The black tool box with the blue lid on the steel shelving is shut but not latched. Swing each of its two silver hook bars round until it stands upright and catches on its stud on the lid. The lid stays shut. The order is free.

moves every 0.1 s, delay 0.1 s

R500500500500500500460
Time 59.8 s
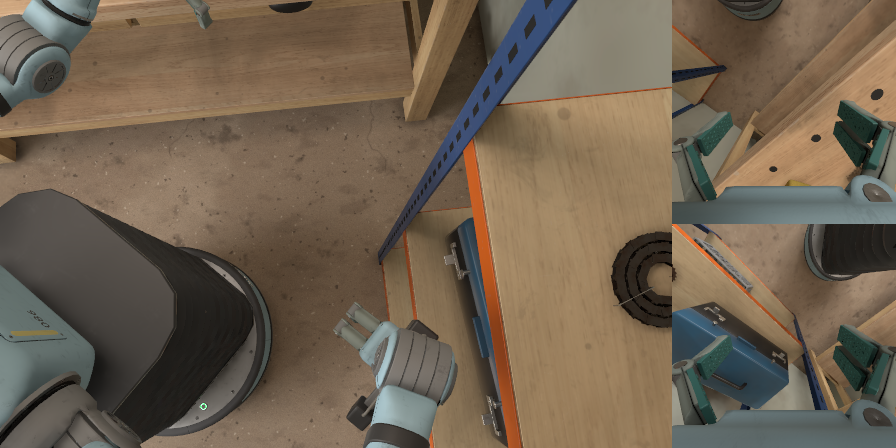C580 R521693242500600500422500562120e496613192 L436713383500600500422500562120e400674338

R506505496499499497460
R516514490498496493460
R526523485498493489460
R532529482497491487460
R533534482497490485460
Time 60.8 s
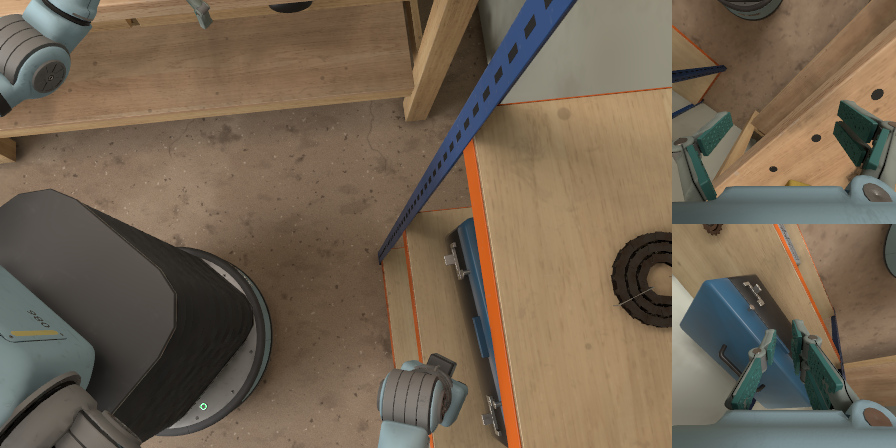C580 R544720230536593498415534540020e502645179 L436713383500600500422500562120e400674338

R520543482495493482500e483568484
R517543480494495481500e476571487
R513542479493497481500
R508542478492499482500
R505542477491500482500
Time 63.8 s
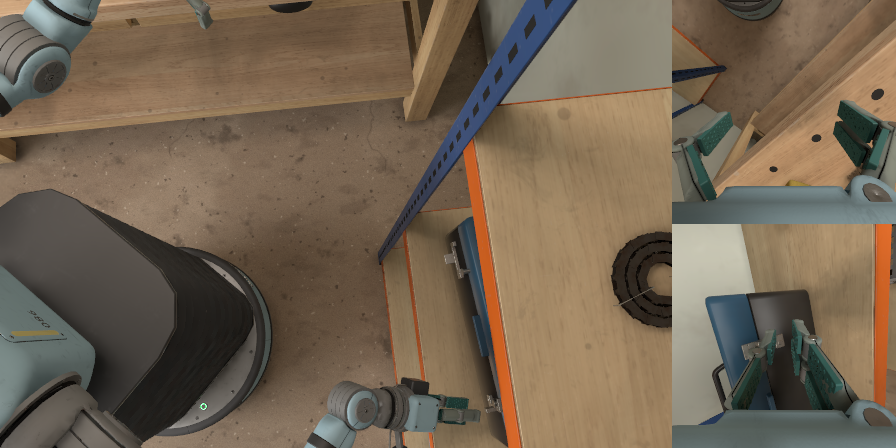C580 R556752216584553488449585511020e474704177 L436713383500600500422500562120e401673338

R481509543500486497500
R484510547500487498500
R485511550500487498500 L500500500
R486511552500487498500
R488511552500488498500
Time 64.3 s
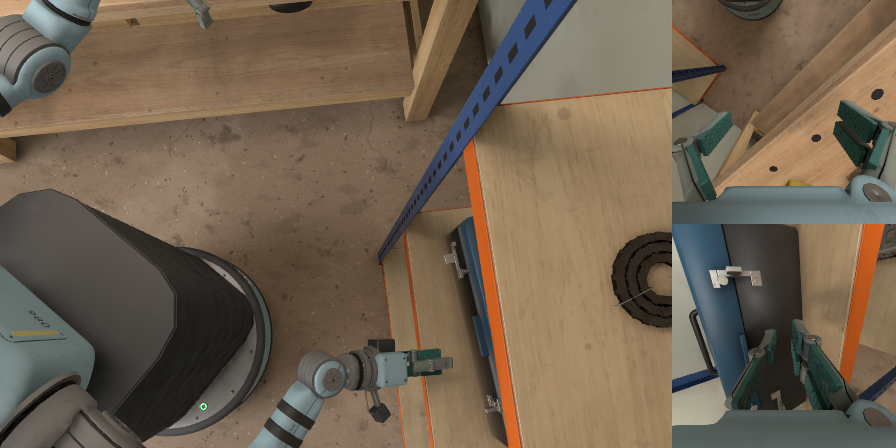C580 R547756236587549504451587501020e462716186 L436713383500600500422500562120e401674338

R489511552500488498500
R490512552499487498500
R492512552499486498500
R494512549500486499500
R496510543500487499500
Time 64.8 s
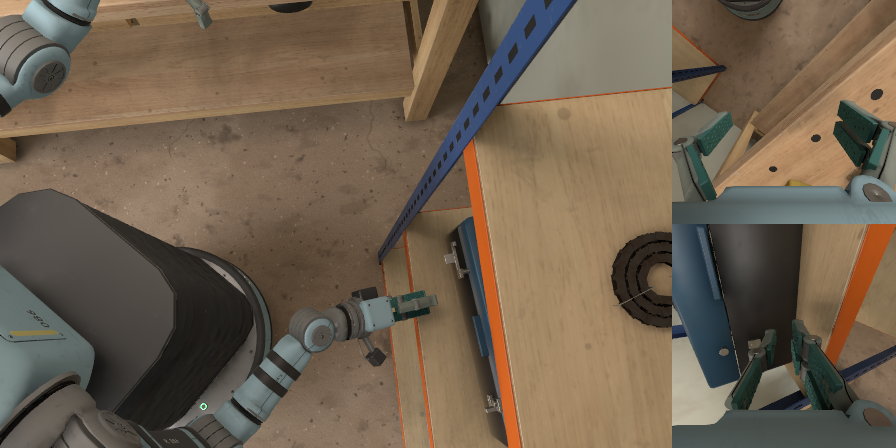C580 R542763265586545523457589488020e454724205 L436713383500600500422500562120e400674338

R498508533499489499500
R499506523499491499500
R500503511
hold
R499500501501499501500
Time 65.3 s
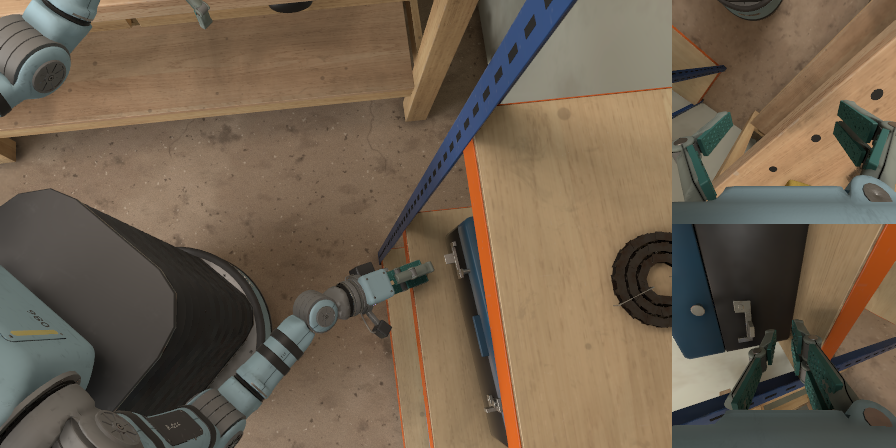C580 R542766277583544534460590481020e455725214 L436713383500600500422500562120e400674338

hold
hold
R513500506
R525500512
R523498511
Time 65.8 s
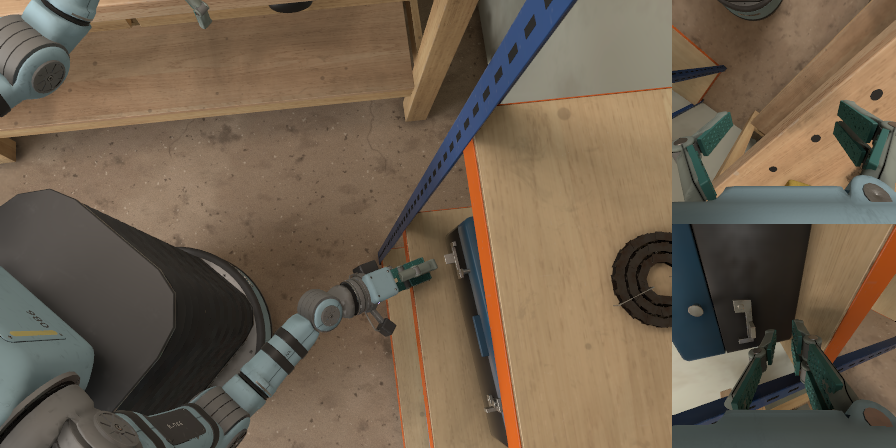C580 R545766279583544535460590482020e457724215 L436713383500600500422500562120e400674338

R513494507
R504488505
R500483505499500500500
R501477502
R502475497
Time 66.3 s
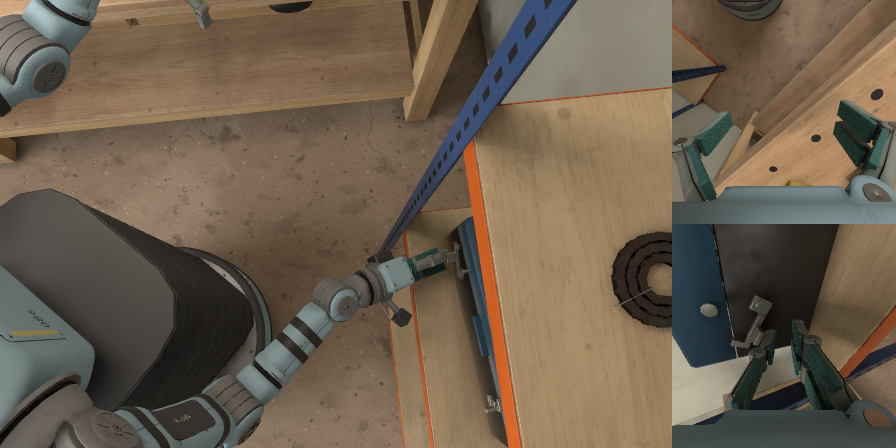C580 R550761282583545534460590481019e462723220 L436713383500600500422500562120e400674338

R502478491
R503484487
R502490489
R498495493
R484498493
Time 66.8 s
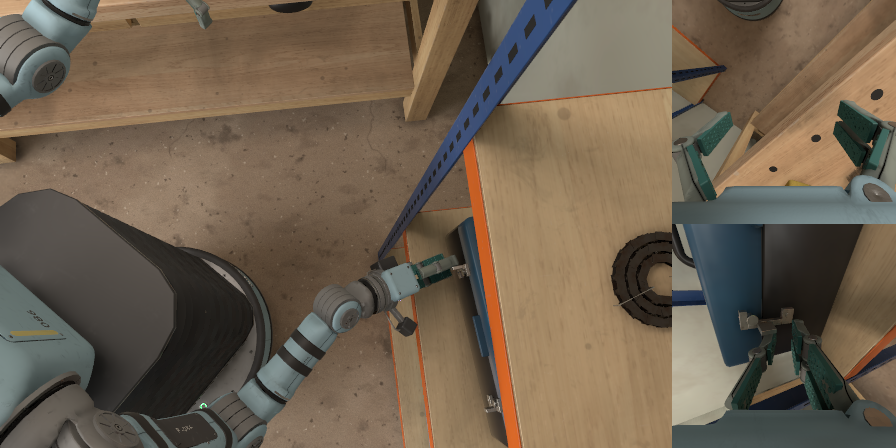C580 R550753278582545535460589481019e463722213 L436713383500600500422500562120e400673338

R472500491
R477500494
hold
R500500500
hold
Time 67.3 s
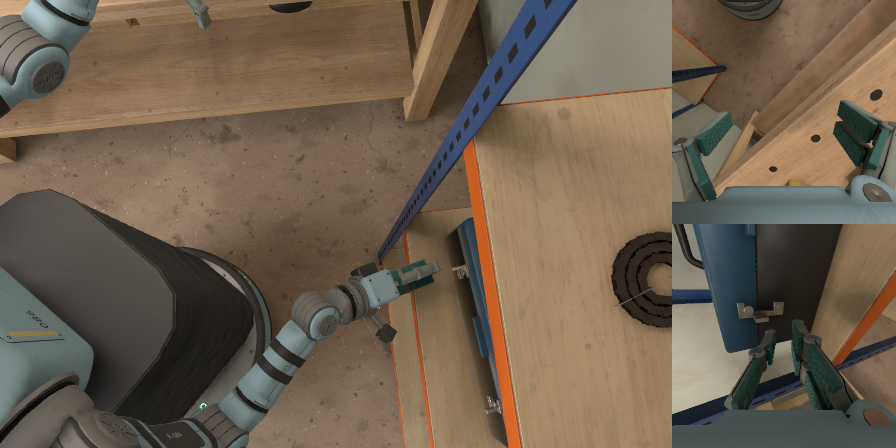C580 R542752276583544534460590481020e457724209 L436713382500600500422500562120e400673338

R498500499500500500540
R487497495500500500540
R476493490501500500540
R471487485501500500540
R472482482500500500540
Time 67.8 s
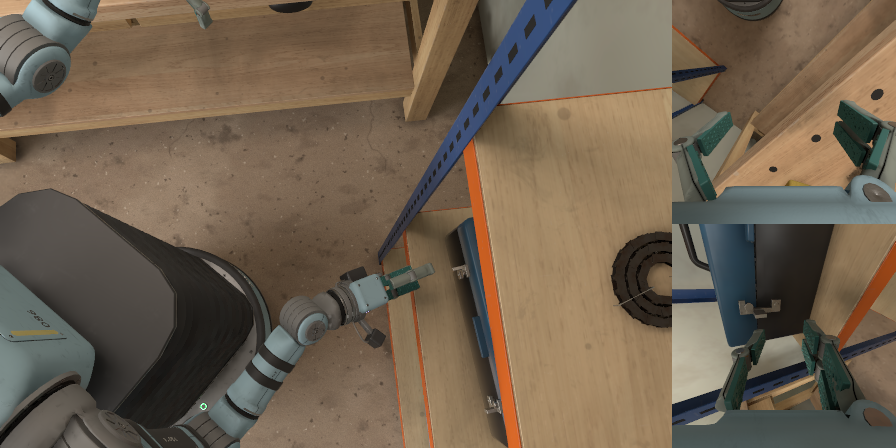C580 R536751273583544535459590482058e453724206 L436713383500600500422500562120e400674338

R476483483500500500540
R482487487500500499533
R490493493
R497497498
hold
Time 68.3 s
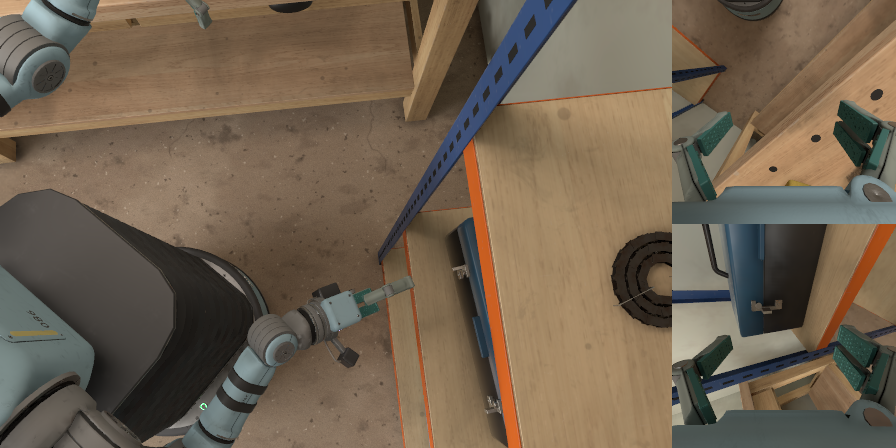C580 R526744266582545535460590481119e445724197 L436713383500600500422500562120e400673338

hold
hold
hold
hold
hold
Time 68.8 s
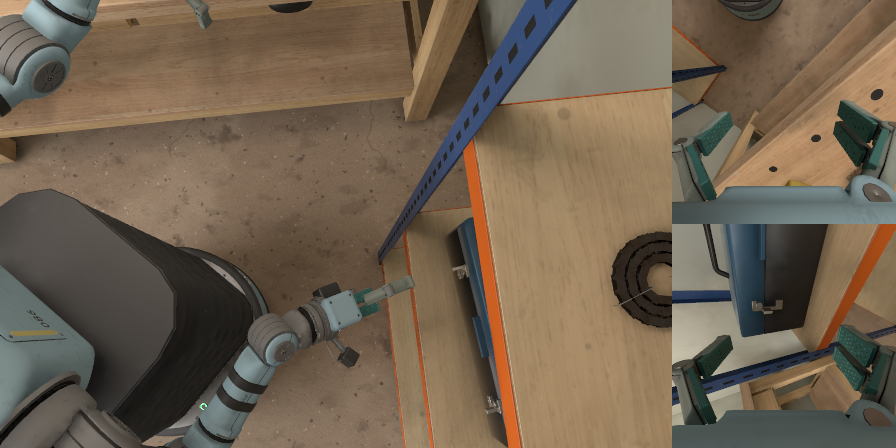C580 R526744267583544535460590481120e445724197 L436713383500600500422500562120e400674338

hold
hold
hold
hold
hold
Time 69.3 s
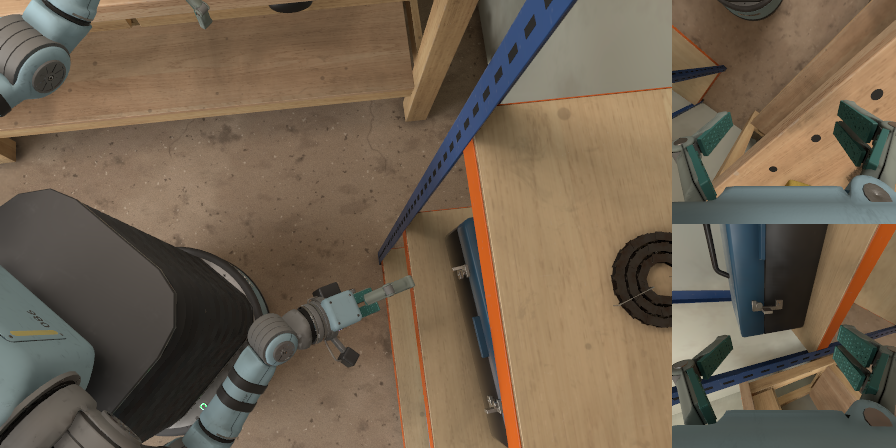C580 R526744267583544535460590481119e445724197 L436713383500600500422500562120e400674338

done
